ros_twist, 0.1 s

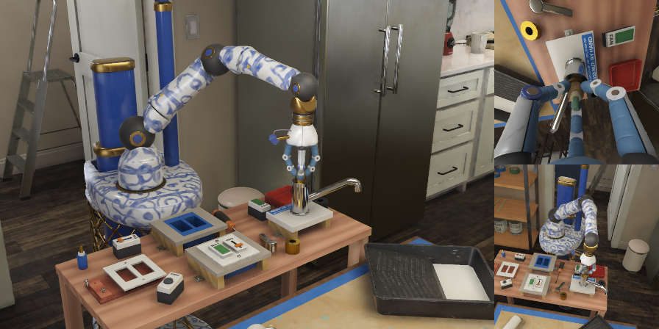R 459 348 170, -1 0 -100, -84 54 1, 19, tips 0 -19 145, 14 8 146, -15 8 146. Base. Camera 1725 -484 787, -83 43 -36, 46 89 -1

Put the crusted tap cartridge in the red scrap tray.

twist: {linear: {x: 0.000, y: 0.000, z: 0.000}, angular: {x: 0.00, y: 0.00, z: 0.00}}
gripper: {position: 0.004}
thumb: {thumb_x: 0.000, thumb_y: 0.000, thumb_z: 0.000}
index: {index_x: 0.000, index_y: 0.000, index_z: 0.000}
middle: {middle_x: 0.000, middle_y: 0.000, middle_z: 0.000}
cmd_vel: {linear: {x: 0.000, y: 0.000}, angular: {z: 0.00}}
